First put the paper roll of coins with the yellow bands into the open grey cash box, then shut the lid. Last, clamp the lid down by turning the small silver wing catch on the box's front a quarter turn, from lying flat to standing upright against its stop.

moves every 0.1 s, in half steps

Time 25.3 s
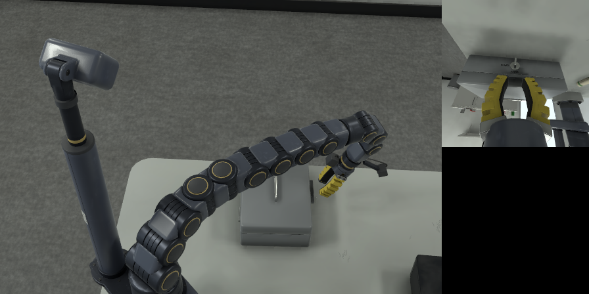C547 R557788493453588503493500400025e545722467

R503444498500500500540
R504462499500500500540
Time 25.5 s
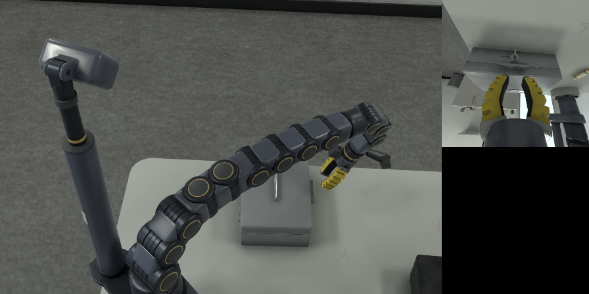C547 R557782493453588503493500400025e546717466

R503480500500500500540
R500494500500500500540
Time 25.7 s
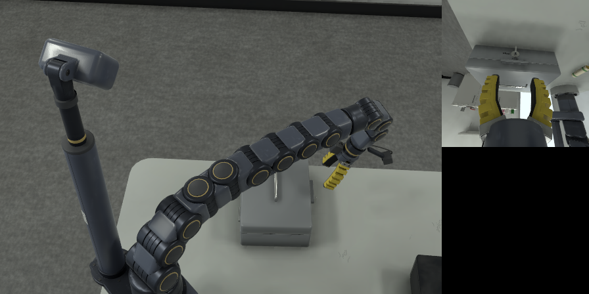C547 R558779493453588503494500400063e546715466

R500500500500500500524
hold
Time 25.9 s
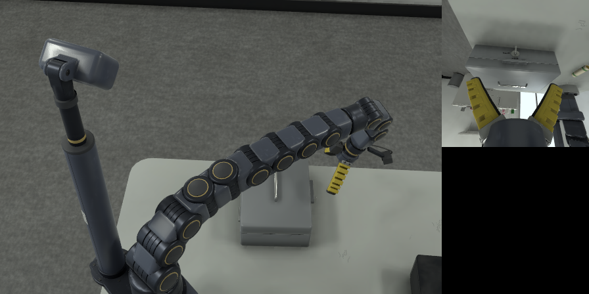C547 R558779493453588503494500400087e546715466

hold
hold
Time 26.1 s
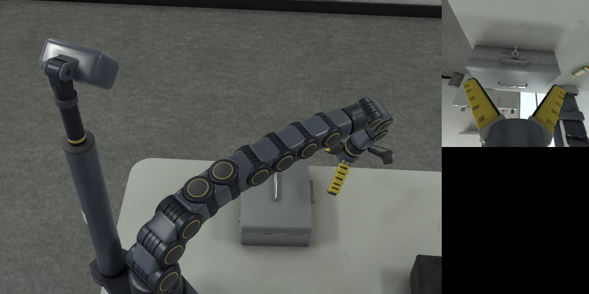C547 R558779493453588503493500400088e546715466

hold
hold
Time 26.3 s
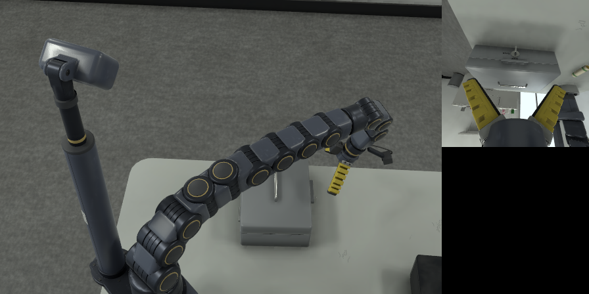C547 R558779493453588503493500400088e546715466

hold
hold
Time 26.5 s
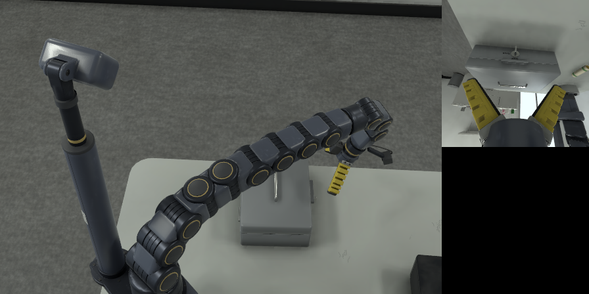C547 R558779493453588503494500400088e546715466

hold
hold
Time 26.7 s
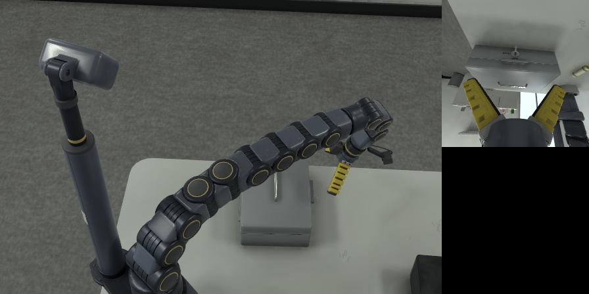C547 R558779493453588503494500400088e546715466

hold
hold
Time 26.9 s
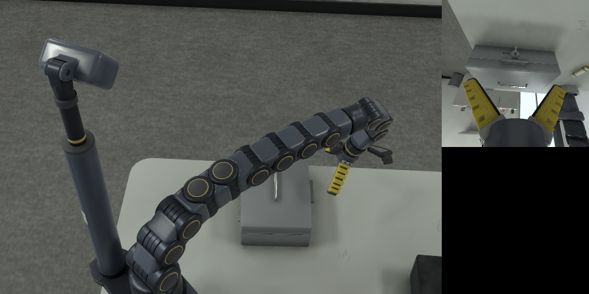C547 R558779493453588503494500400088e546715466

done
